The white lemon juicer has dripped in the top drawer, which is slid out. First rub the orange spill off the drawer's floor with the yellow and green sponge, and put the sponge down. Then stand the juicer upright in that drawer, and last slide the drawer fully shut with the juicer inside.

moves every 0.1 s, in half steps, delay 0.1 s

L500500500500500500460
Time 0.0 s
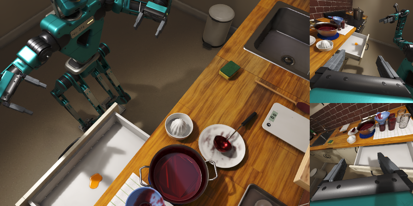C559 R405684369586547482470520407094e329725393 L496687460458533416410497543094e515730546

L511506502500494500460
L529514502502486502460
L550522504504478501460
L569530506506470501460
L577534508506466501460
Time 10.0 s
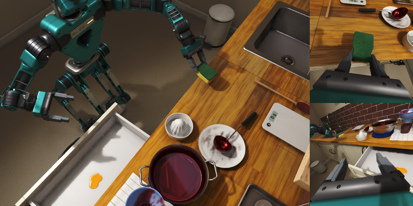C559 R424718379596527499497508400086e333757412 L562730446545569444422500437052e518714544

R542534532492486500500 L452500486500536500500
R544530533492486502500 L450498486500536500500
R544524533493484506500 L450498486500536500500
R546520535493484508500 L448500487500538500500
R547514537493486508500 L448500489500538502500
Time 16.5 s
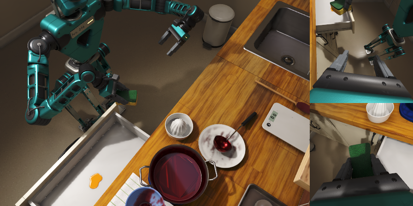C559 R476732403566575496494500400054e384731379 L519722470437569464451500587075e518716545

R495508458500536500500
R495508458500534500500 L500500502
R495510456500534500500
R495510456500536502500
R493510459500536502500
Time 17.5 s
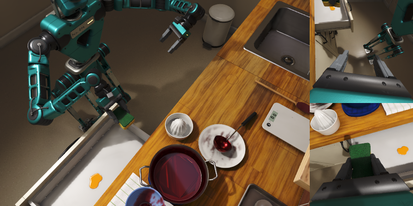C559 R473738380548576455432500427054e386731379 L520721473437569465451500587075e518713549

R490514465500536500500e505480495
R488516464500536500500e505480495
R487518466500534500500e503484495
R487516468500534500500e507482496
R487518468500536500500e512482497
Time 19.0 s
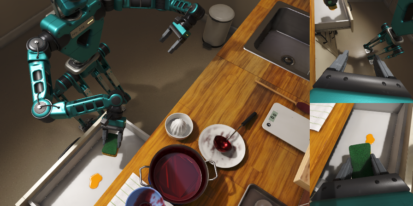C559 R460756354484575436403500525054e396719378 L520722473437569465451500587075e518713549

R484526481500534500500e517492504
R484526481500532500500e517492504
R486522485500528500500e517492504
R492514491500520500500e511496504
R495508495500510500500e504496501
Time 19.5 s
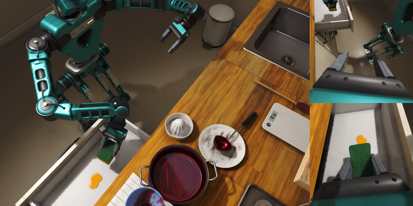C559 R456762350468575443413500549054e400717379 L520722473437569465451500587075e518713549

hold
hold
hold
R489506480e491492496
R477514458e482486492
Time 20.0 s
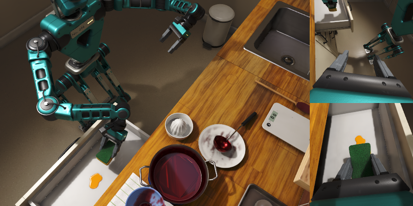C559 R455763348466575444414500551054e400716379 L520721473437569465451500587075e518713549

R462522439e467490489
R455526426
R451528416
R452530420
R465542442
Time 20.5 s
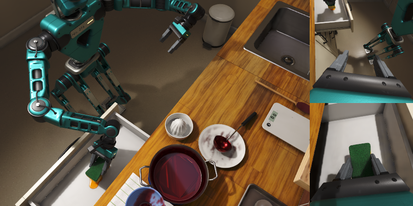C559 R444769329466575444414500552054e393715377 L520722473437569465451500587075e518713549

R481550467
R493542487
R497526497
R500514500
R500508502
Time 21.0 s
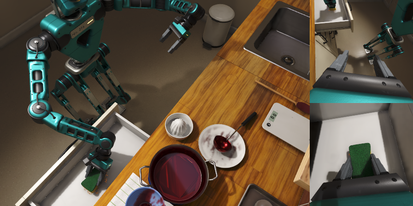C559 R440779323466575444414500551054e391720377 L520722473437569465451500587075e518713549

R502506502
hold
R500504500
R500506500
R500506500
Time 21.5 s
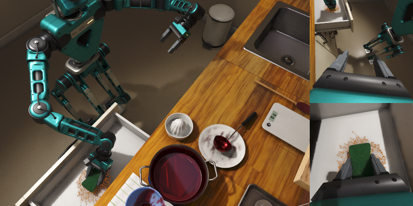C559 R440781323466575444414500551054e392720377 L520722473437569465451500587075e518713549

R500508502
R500508500
R500508500
hold
hold
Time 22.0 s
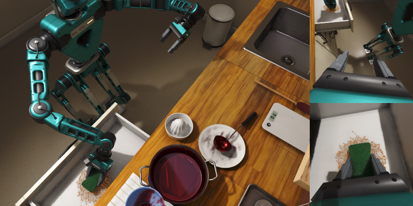C559 R440781323466575443414500551054e392721378 L520722473437569465451500587075e518713549

R500506518502504500500
R498506537502508500500
R498506547500510500500
R497506554500512500500
R498506558502512502500
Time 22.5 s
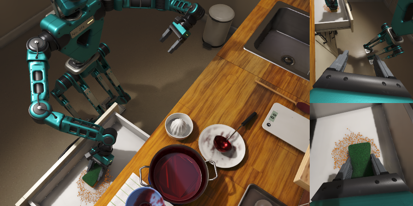C559 R440781331463575445417501556054e391721377 L520722473437569465451500587075e518713549

R495506552502512502500
R482506520502510500500
R468506486502508500500
R458506466502506502500
R454504457502504502500
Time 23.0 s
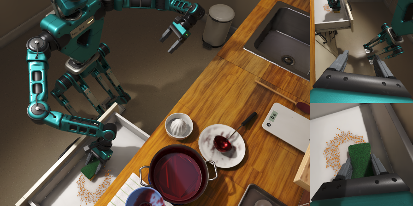C559 R435782335459575449423501564054e388722377 L520722473437569465451500587075e518713549

R458504448500500502500
R465506442500494500500
R469504441500490500500
R473504440500488500500
R485504440500486500500
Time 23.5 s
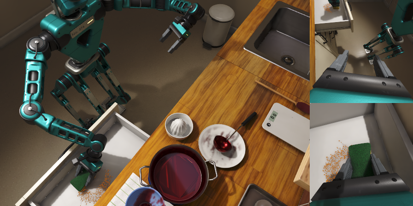C559 R426782320462576447419500559054e382720376 L520722473437569465451500587075e518713549

R499504441500482502500
R508504443498478500500
R510504445498478500500
R510504445500478500500
R514504450500478500500
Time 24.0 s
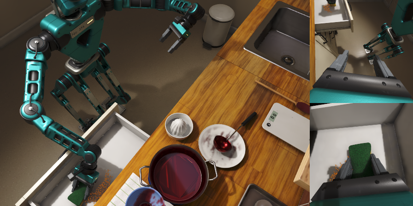C559 R428782307470575442411500545054e383720376 L520721473437569465451500587075e518713549

R529504471500480500500
R546504496500480500500
R559504510500478498500
R565504517500478498500
R563504525500482500500
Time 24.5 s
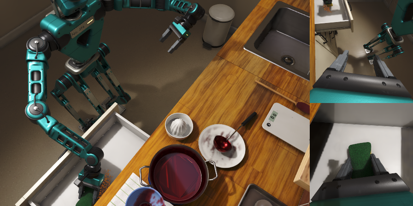C559 R438782303482575437404500527054e388721377 L520721473437569465451500587075e518713549

R557504537500486500500e517498504
R551504544500490500500e515494503
R547504547502492500500
R542506552
R537504556
